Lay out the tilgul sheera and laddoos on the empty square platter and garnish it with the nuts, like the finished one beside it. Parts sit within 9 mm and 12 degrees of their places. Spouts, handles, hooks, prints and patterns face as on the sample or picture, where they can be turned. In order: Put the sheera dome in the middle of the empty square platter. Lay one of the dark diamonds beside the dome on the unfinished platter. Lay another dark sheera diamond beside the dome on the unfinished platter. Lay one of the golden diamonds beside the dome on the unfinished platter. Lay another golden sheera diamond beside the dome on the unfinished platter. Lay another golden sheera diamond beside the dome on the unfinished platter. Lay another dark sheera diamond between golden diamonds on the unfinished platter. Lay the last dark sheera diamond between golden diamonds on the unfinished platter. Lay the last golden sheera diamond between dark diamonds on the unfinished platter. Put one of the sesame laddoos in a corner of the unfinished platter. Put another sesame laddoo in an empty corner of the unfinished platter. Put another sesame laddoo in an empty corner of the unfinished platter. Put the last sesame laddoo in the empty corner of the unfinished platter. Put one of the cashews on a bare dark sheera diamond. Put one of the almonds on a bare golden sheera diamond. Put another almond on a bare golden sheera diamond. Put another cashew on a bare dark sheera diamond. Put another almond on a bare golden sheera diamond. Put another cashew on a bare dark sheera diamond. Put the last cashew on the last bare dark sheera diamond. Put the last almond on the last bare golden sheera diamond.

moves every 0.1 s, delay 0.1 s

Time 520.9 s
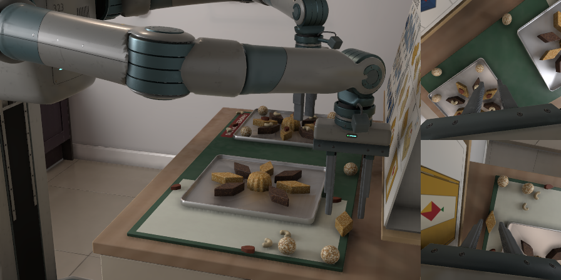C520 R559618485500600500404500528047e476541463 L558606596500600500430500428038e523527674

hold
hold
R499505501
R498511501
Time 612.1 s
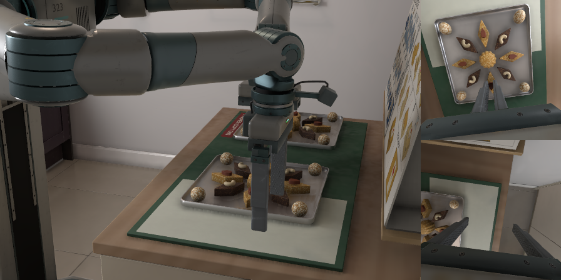C520 R521606466500600500468500405128e443534430 L529615546500600500405500532013e531528629

hold
L500500503
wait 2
L499499501
hold
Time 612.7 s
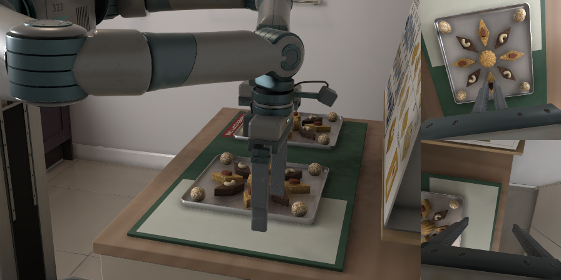C520 R521606466500600500468500405128e443534430 L529615546500600500405500532013e531528629

hold
L499503500
L498508499
L498510499
L498508500
L499504501
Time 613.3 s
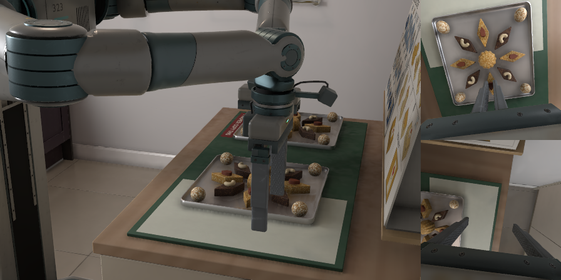C520 R521606466500600500468500405128e443534430 L529618546500600500405500532013e531529629

L499501501500501500509
hold
L499499501500500500500
hold
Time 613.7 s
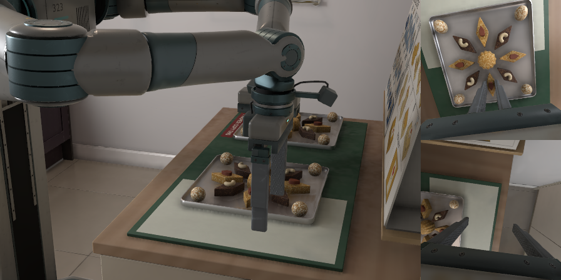C520 R521606466500600500468500405128e443534430 L529619546500600500406500533022e531530628

hold
hold
L499491503
L498482507
L495467520
